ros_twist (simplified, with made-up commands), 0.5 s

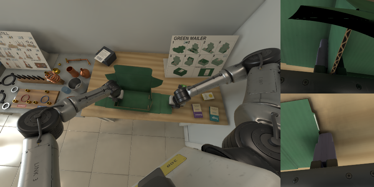R 252 -334 799, -1 -1 -100, -62 -79 1, 0. L 499 -18 804, 2 2 -100, -62 -79 -3, 4. Base. Head -31 69. Camera 208 -29 1517, 31 -19 -93, -52 -85 0

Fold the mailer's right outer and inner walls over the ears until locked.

right_twist: {linear: {x: 0.028, y: 0.035, z: 0.099}, angular: {x: 0.19, y: -0.16, z: 0.01}}
right_gripper: {position: 0.000}
left_twist: {linear: {x: 0.000, y: 0.000, z: 0.000}, angular: {x: 0.00, y: 0.00, z: 0.00}}
left_gripper: {position: 0.000}
cmd_vel: {linear: {x: 0.000, y: 0.000}, angular: {z: 0.000}}
head: {pan: 0.00, tilt: 0.00}
